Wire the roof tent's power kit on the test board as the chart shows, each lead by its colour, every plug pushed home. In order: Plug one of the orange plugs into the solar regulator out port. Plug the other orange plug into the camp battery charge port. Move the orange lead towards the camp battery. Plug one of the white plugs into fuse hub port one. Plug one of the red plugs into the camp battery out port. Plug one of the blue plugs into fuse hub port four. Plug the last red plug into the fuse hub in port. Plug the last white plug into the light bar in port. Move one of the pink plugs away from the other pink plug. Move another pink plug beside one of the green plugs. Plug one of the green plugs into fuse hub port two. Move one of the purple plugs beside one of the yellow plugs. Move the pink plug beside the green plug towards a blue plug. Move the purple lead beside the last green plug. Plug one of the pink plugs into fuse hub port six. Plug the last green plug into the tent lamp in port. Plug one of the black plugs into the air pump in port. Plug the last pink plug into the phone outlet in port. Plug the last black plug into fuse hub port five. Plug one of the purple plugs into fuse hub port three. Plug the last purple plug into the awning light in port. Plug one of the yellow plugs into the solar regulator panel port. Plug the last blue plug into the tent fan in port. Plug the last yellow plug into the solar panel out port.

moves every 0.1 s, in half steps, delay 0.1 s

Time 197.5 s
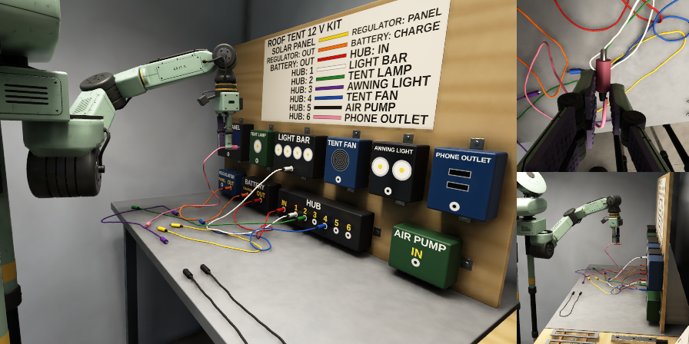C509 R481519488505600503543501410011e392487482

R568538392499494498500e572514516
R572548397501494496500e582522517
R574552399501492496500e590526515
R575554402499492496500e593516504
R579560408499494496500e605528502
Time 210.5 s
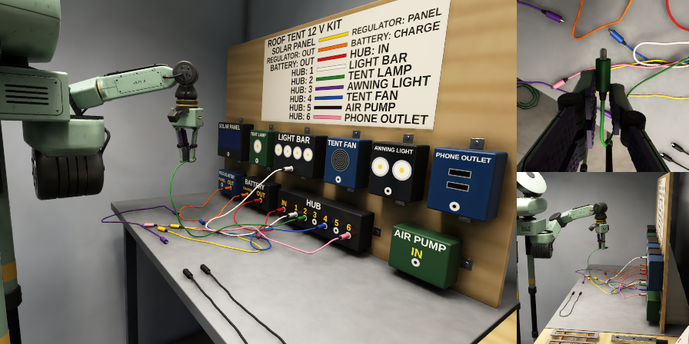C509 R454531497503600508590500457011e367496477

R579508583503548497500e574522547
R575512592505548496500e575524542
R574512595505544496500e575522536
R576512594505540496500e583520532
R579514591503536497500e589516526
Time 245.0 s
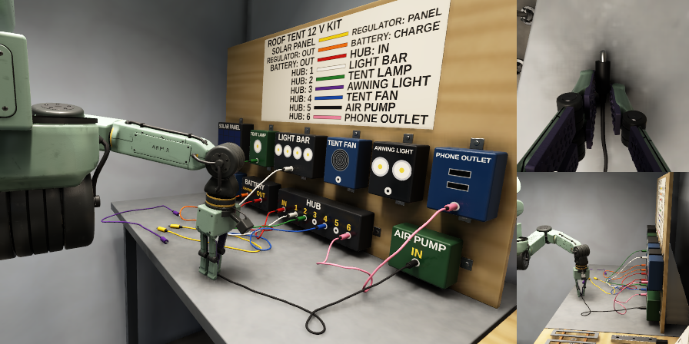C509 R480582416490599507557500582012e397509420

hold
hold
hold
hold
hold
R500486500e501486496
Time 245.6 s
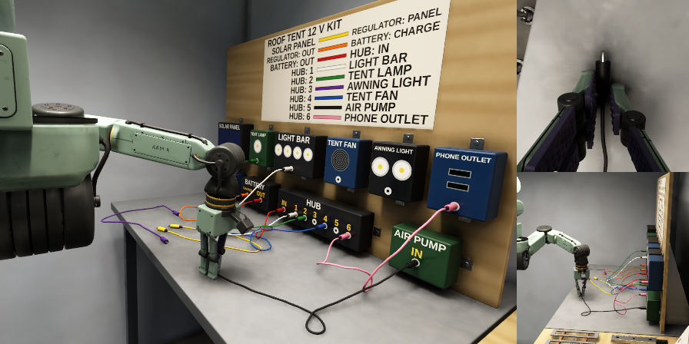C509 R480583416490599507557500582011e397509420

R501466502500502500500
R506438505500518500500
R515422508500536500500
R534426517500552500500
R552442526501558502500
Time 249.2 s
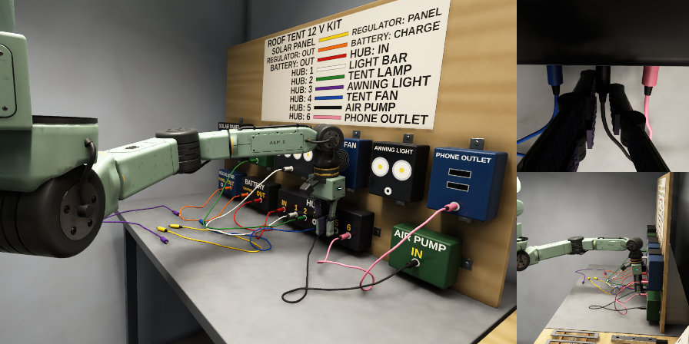C509 R552570455510599507558500418011e459519429

R515500510504500493500
R515500510
R512500507505500494500
R511498507
hold
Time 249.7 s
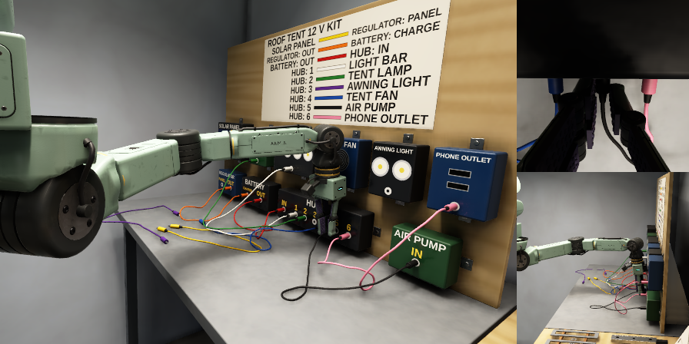C509 R553571456511599508558500418011e459520429

hold
R505500503501500498500
R500500500500500500512
hold
R500500500
hold
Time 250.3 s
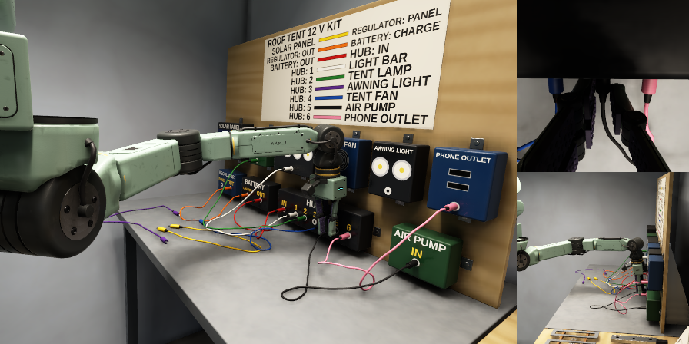C509 R553571456511599508557500418015e459520429

hold
hold
R498498499
R492486494501500498500
R479474485503500495530e468480505
R453466468501504498500e435476507
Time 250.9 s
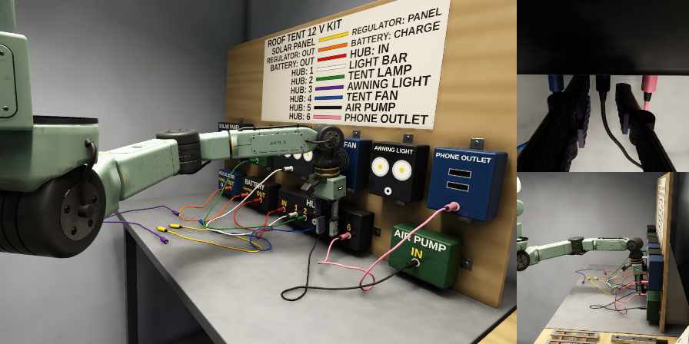C509 R552569455513599509557500418023e455518430

R423466452500510500500e415480509
R401476454498522501500e393492507
R388490469498534501500e388504502
R381500487499542502500e382514496
R382504502499548502500e388522489
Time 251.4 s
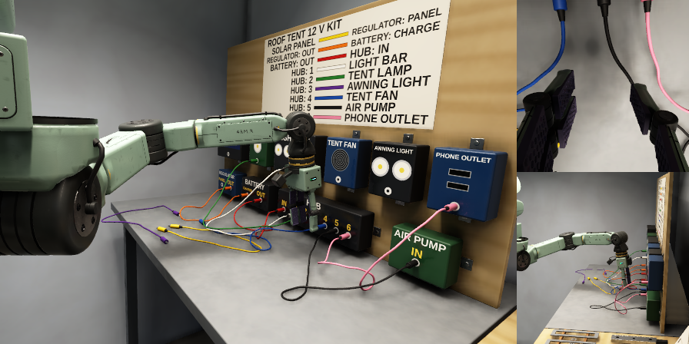C509 R532563446515599508545500411054e434516431

R385506513497550503500e399524484
R387510519497552503500e404526479
R392510522499552502500e411524474
R390510522499554504500e419524472
R390508522499554504500e426520470
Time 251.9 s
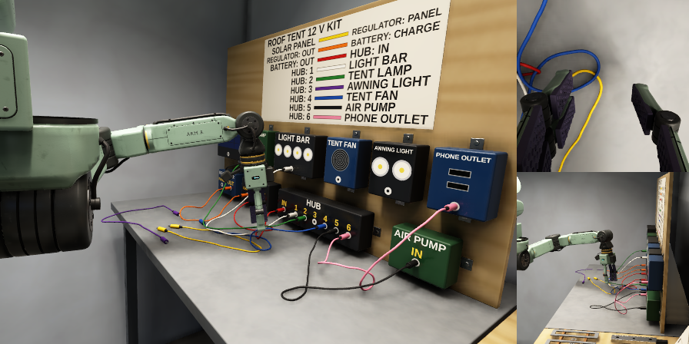C509 R500565450515599500498501400053e403523425

R395510519499554502500e432520468
R396510521501552502500e433520466
R390508522501552502500e437514463
R386510524501552502500
R385512522501552504500e441496457
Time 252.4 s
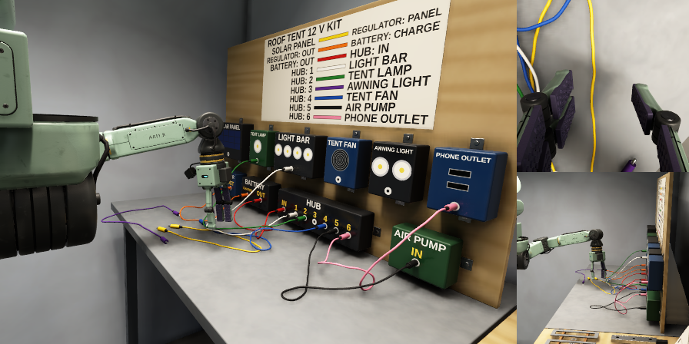C509 R472567455512599494452501412053e386528415

R388508523501548504500e445476456
R388508523501544502500e450484457
R399508520501536502500e460502464
R419508516501526502500e467490468
R443504511501514502500e479478477
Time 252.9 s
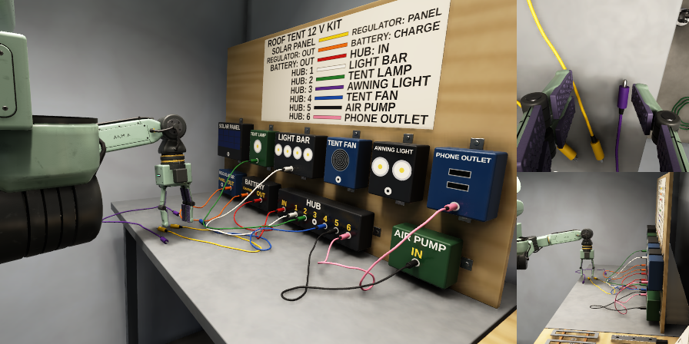C509 R447569460509599491425501434053e375526406

R464502506501506502500e487474483
R485500505
hold
hold
hold
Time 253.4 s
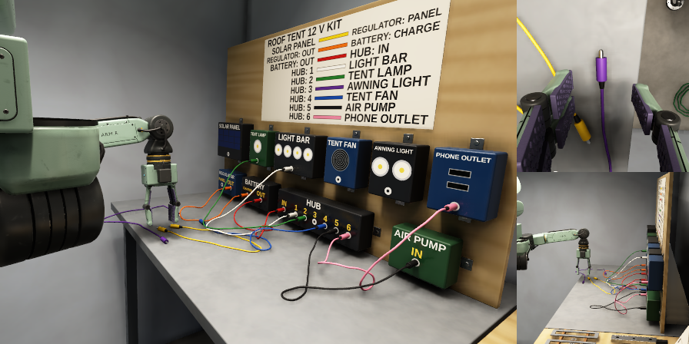C509 R438570462507599491420500440053e372522403

R499512502500500500470
R499524502500498500500
R499538502
R499546504499496498500
R499544504e498520499
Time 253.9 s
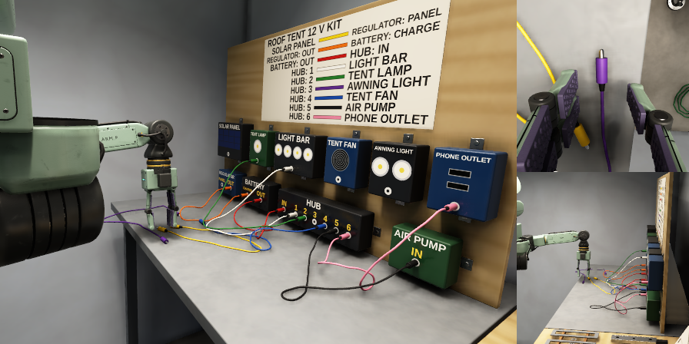C509 R438574462507599491421500439041e372525403

R498536501500498500500
R500522500
R500516500500500500476
R500506500
hold
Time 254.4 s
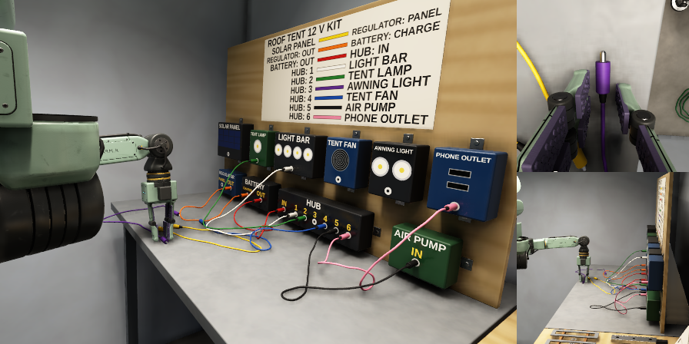C509 R438582463508599490422500438023e372529402

hold
hold
hold
hold
hold
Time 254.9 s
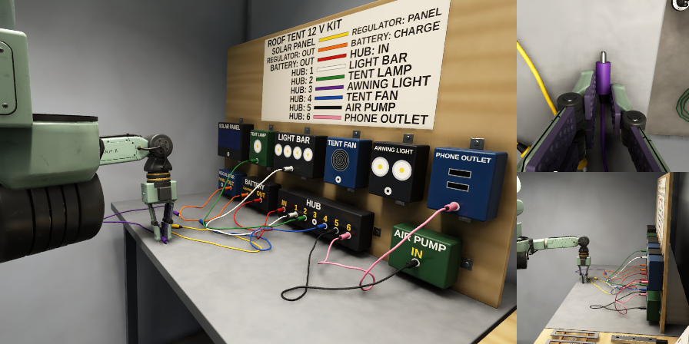C509 R438583463508599491422501438012e371529402

hold
hold
R498484501
R500462500500498500500
R505426496500488500500e502456499
R512398490500478500500e504440499
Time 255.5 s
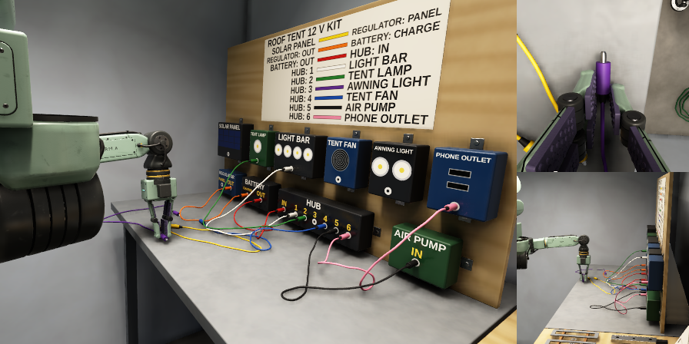C509 R438577463508599491422501437011e371525402

R523382481498470501500e509438502
R537384470498464501500e510434499
R550398458498460501500e512438498
R563406452500458500500e516438499
R581422455499456498500e529438508
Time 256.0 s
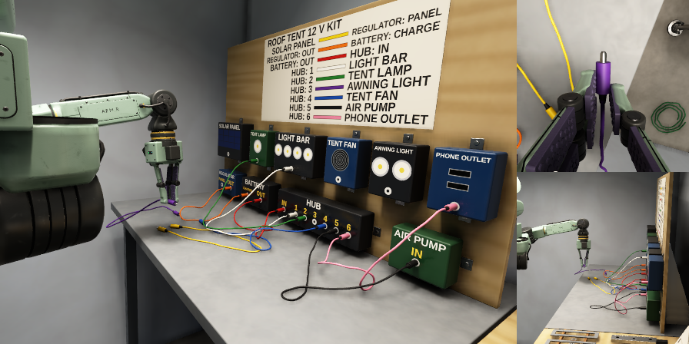C509 R446549455510599494445500416011e374508402

R597440461498454499500e543440518
R608466472498452499500e555448530
R617486480500452500500e565454535
R620502489500452500500e573482549
R622514495499452498500e579500556
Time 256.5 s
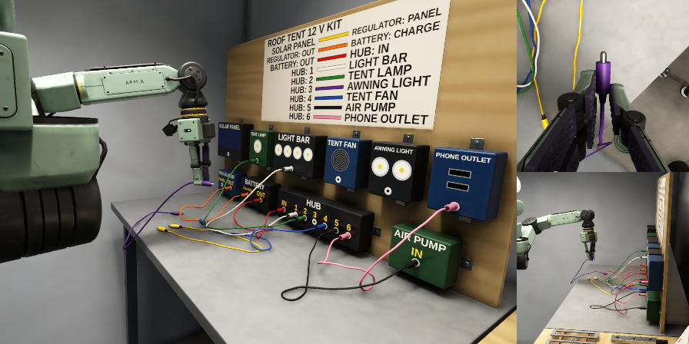C509 R470538448511599498480500402011e385496407

R618526504499452498500e584512556
R615534509501452498500e589522555
R614544518501452498500
R607556529502454499500
R596566540502458499500
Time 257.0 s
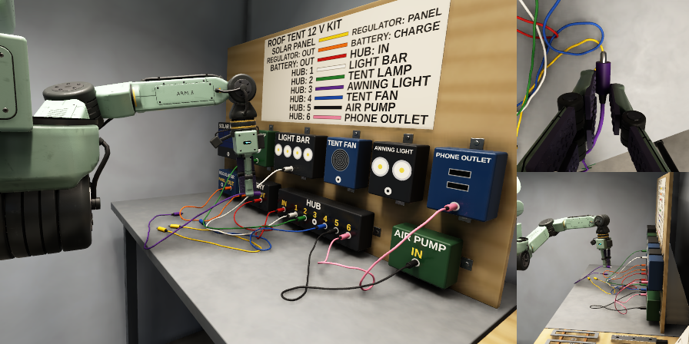C509 R503547450511599502526499404011e413499423

R588576551502460499500e586524529
R584578558501464498500e587528524
R585574560501468498500e592534521
R575560555502478499500e584536515
R564548548e576532509
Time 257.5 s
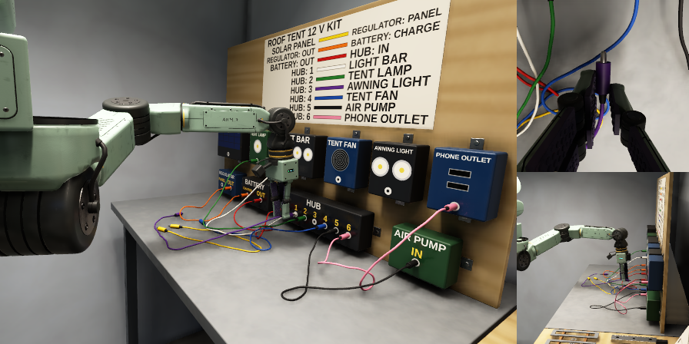C509 R526565462510599505555499417011e437507429

R544530535
R526520524
R510510514
hold
hold
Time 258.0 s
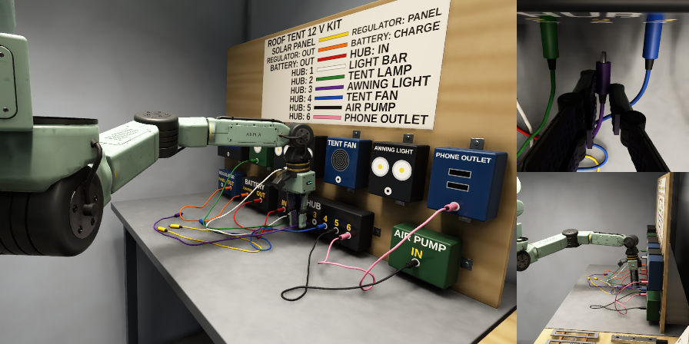C509 R535571469510599506557500418011e445511430

hold
hold
R508498506
R514498511502498499500
R518500511
R516500512
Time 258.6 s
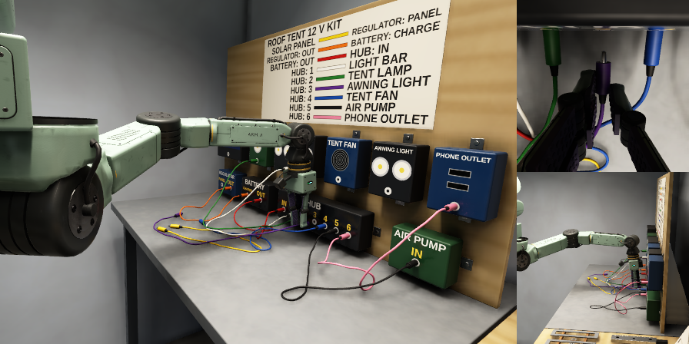C509 R536570470510599507557500418011e447511430

R515500510
R514500511
R513500509501500498500
R513500509
R513500509503500495500
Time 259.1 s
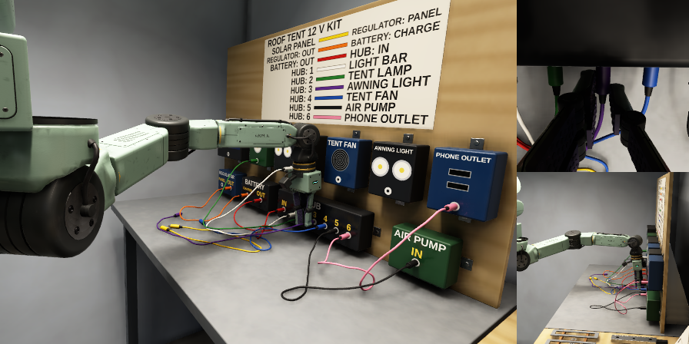C509 R540570473510599507558500418011e452513429

R513500509505500494500
R513500509
R513498509505500494500
hold
hold
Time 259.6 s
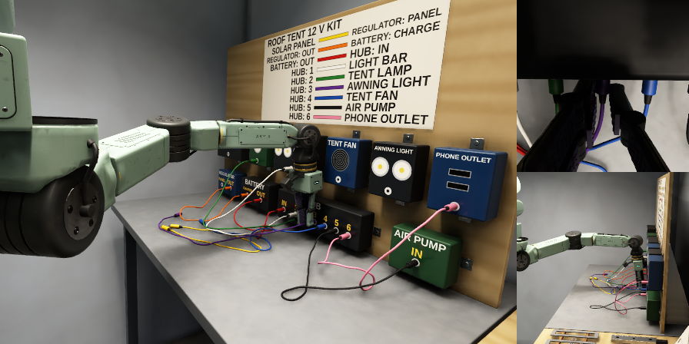C509 R541571473512599508558500418011e452513430

R505498503501500498500
R500498500500500500512e495490497
hold
R498500499
hold
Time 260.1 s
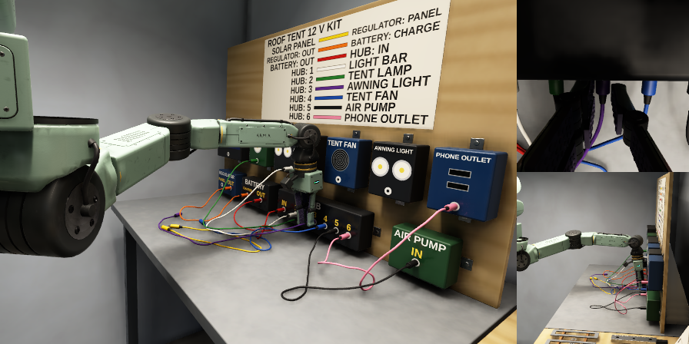C509 R541570473512599508558500418022e452512429

R498498499
R492486494501500498500
R481474487503500495530
R453466468
R424466449500498500500e405468497
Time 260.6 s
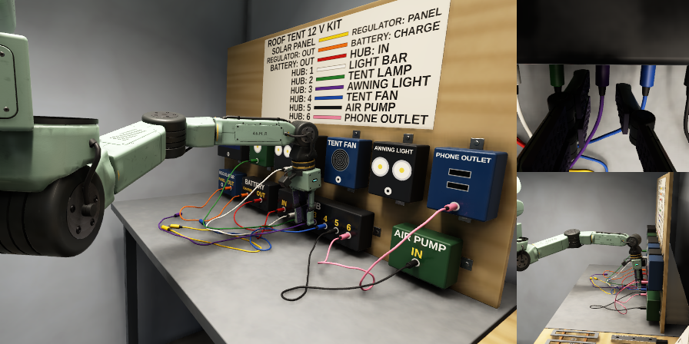C509 R538567471514599510558500418025e444509430

R399474442498494501500e386466490
R386484448498490501500e378472482
R377496466496488501500e381484477
R376502489497488503500e390492472
R379508520497486503500e404502472
